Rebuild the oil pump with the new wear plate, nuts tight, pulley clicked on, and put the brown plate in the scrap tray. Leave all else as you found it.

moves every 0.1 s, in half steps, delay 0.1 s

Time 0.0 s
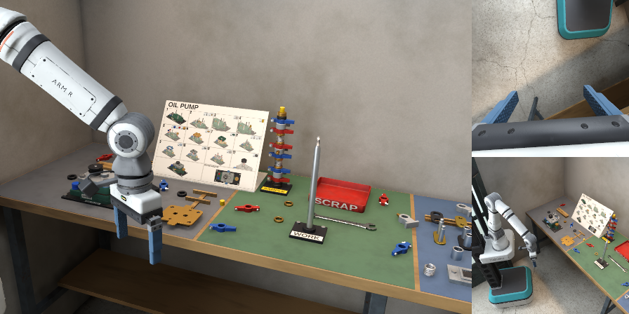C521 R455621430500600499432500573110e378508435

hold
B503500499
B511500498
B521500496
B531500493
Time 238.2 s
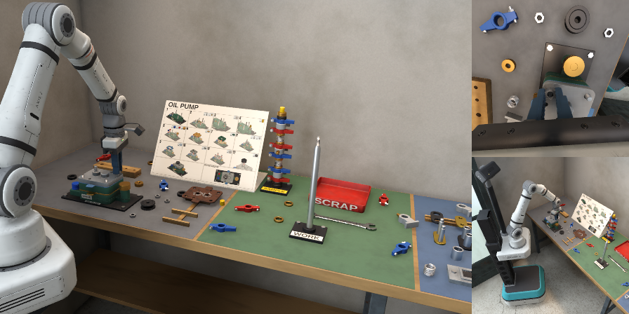C521 R405645583500600500480500402016e388521518

R501502498499624502500
R501502496499624502500
R501502496499622502500
R501502496499622502500
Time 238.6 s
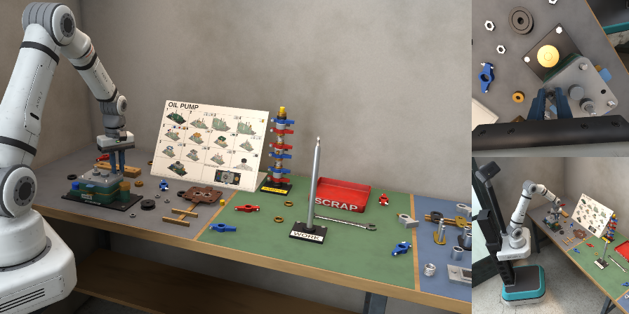C521 R405645584500600501412500452016e388521518

R499502494499622502500
R499502494499622502500
R498502496498622503500
R498502496498622503500
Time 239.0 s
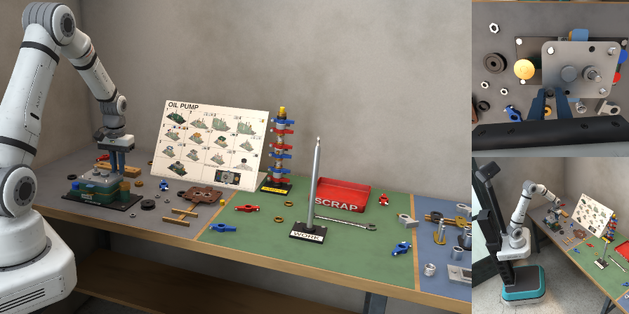C521 R406645584501600501407500535016e388521518

R496502495498624503500
R496502495499624502500
R495502497499622502500
R495502497500622503500
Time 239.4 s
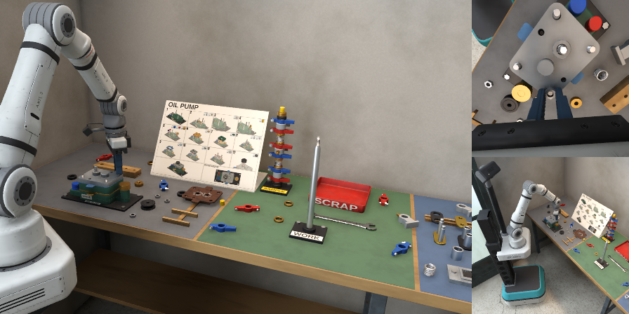C521 R406645583501600500467500594016e388521518

R495502497500622503500
R496502499499622504500
R496502499500622503500
R496502499499624502500
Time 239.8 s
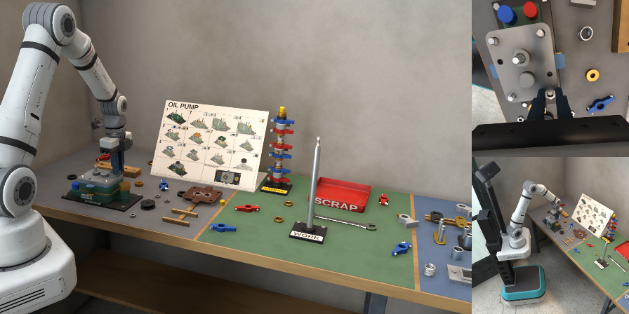C521 R406645583500600500550500587016e389521518

R496502499499624502500
R497502500500622503500
R497502500500614503500
R497502500499574502500
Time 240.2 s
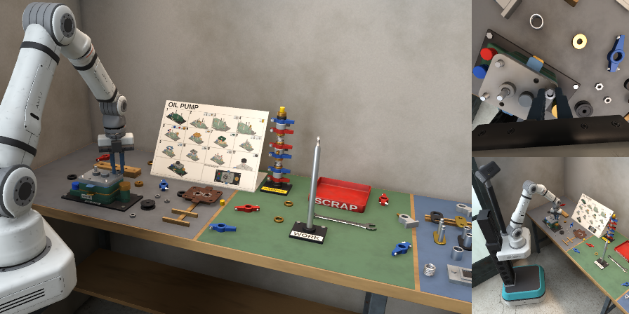C521 R406645583500600500598500518016e389521518

R497502500500530500500
hold
hold
R499502502499500502510
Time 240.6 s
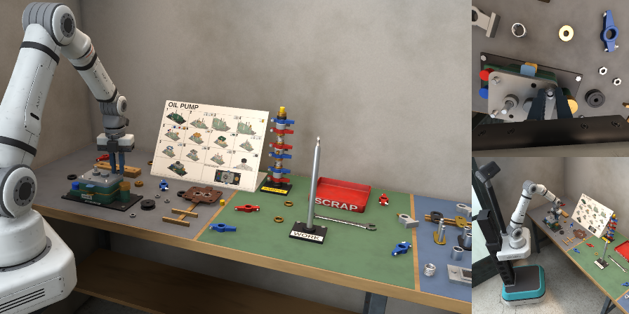C521 R405645583500600500600500496016e388521518

hold
hold
hold
R500498500500492500500
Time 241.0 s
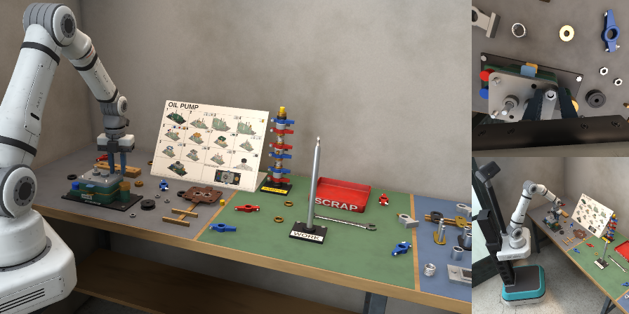C521 R405646583500600500600500495026e389521519

R500498500501452498500
R500500500503408500500
R498500499502384501500
R501500498500378500500
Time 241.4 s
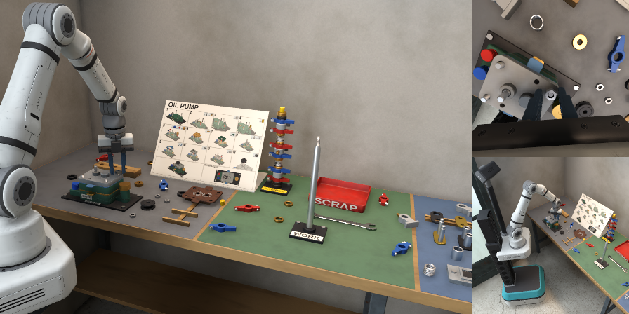C521 R405646583500600500593500538026e389521518

R500498500500376500500
R500500500500376500500
R500500500501378498500
R500500500501378498500
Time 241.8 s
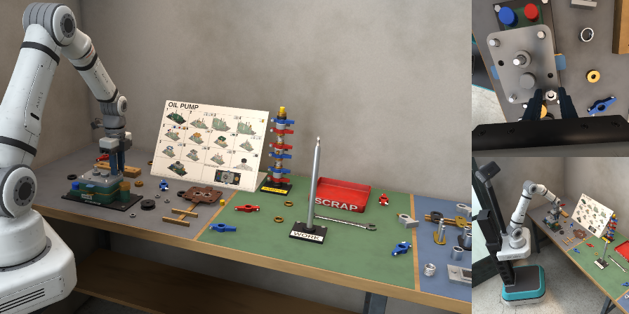C521 R405646583500600500530500595026e389521518

R498498499500378500500
R500498500500378500500
R500500500500378500500
R500500500500378500500
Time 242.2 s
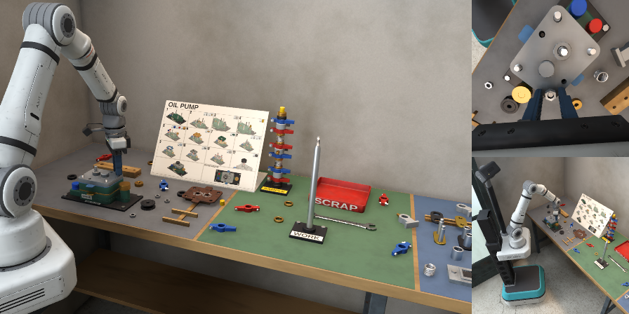C521 R405645583500600500447500585026e389521518

R500500500500378500500
R500500500500376500500
R500500500500376500500
R500498500503378500500
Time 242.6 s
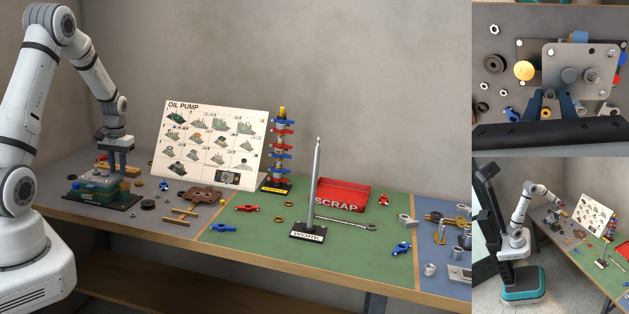C521 R405646583500600500401500513026e389521518

R500498500503378500500
R501498498500378500500
R500500500500378500500
R500500500501378498500
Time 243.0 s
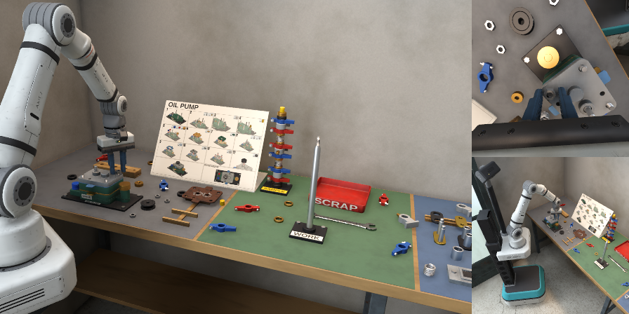C521 R405645583500600500426500433026e389521518

R498500499501376498500
R498500499501376498500
R500500500500378500500
R500498500500386500500
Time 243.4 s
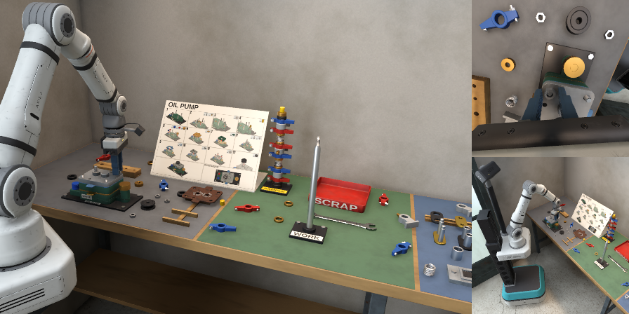C521 R405645583500600500504500400026e388521518

R500498500500426500500
R500500500500470500500
hold
hold
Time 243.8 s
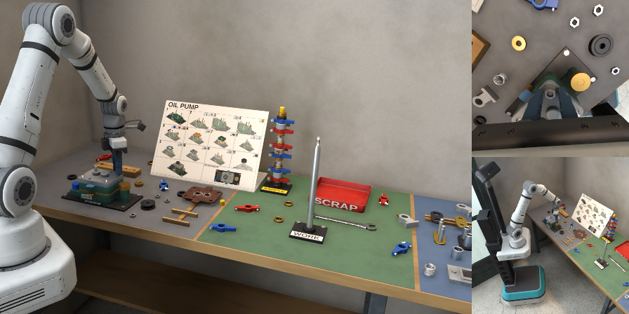C521 R405645583500600500546500411026e389521518

R500500500500502500474
hold
hold
hold
hold
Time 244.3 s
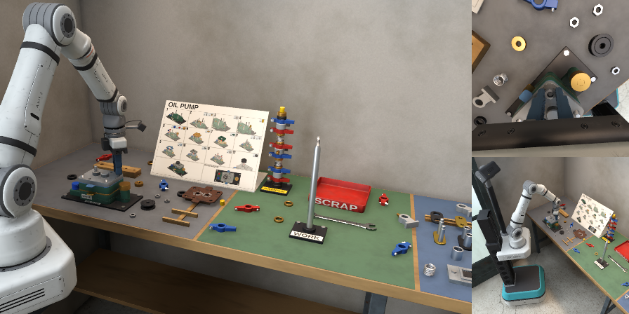C521 R405645583500600500546500411017e389521518

hold
R500500500500508500500
R500500500500548500500
R500500500500592500500
